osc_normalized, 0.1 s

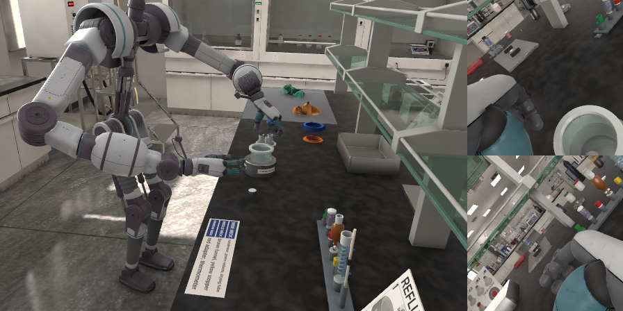R 635 -243 942, 34 93 -12, 94 -34 -1, 51, tips 22 22 153, 30 94 155, 6 94 155. L 668 54 948, 1 0 -100, -99 13 -1, 26, tips 24 -26 134, 25 -90 136, 9 -54 91. Base. Camera 1139 -1455 1512, -36 85 -39, 92 40 3

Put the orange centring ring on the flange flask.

[0.000, 0.000, 0.000, 0.000, 0.000, 0.000, 0.13, 0.000, 0.000, 0.000, 0.000, 0.000, 0.000, 0.000, 0.000, 0.000, 0.031, 0.159, -0.006, 0.003, -0.007, 0.046, 0.55, 0.000, 0.000, 0.000, 0.000, 0.002, -0.006, 0.000, 0.000, 0.000, 0.000, 0.000, 0.000]
